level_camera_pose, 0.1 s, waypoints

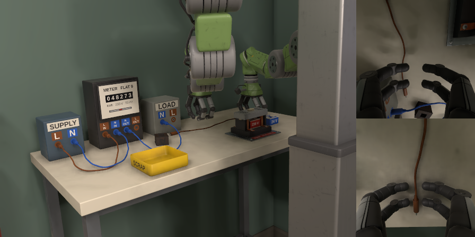R 301 369 1527, 1 100 0, -57 0 82, 23, tips 18 -19 130, 18 20 131, -18 19 131, -18 -20 130. L 65 319 1311, -1 100 -1, 48 0 -88, 23, tips 18 19 130, 18 -20 131, -18 -20 131, -18 20 131. Base. Camera 1218, -1 23 97, 100 6 0
R575592632501600500443500582023t500500500i500500500m500500500r500500500 L516580578499600499548500412023t500500500i500500500m500500500r500500500 B500500500

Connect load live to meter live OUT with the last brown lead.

R575593632501600501443500582021t500502500i500497500m500497500r500503500 L516580578499600499547500412023t500501501
